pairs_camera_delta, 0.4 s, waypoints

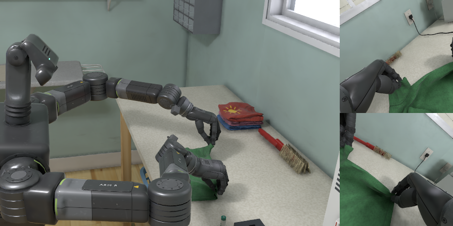R 149 232 1314, 26 79 55, 95 -32 1, 0, tips 15 37 125, 21 52 126, 4 51 127, -13 47 122, -28 49 109. L 150 101 1482, 27 92 28, -96 24 13, 0, tips 14 -39 125, 22 -51 126, 4 -50 125, -12 -47 122, -28 -49 110. Base. Camera 1638, 3 -91 -40

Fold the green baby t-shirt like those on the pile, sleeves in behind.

R: position x=-8 y=-1 z=-3 rotation rx=+2.9 ry=+1.5 rz=-5.5 thumb thumb_x=+2 thumb_y=+21 thumb_z=-8 index index_x=-1 index_y=-10 index_z=-4 middle middle_x=+1 middle_y=-7 middle_z=-4 ring ring_x=+0 ring_y=+0 ring_z=+0 little little_x=+0 little_y=+1 little_z=+0 | L: position x=-26 y=-6 z=-6 rotation rx=-2.0 ry=-0.6 rz=-6.6 thumb thumb_x=+3 thumb_y=-20 thumb_z=-8 index index_x=-2 index_y=+12 index_z=-5 middle middle_x=+0 middle_y=+4 middle_z=-2 ring ring_x=+0 ring_y=+0 ring_z=+0 little little_x=+0 little_y=-1 little_z=+0 | base forward=+0 left=+0 turn_left=+0.0
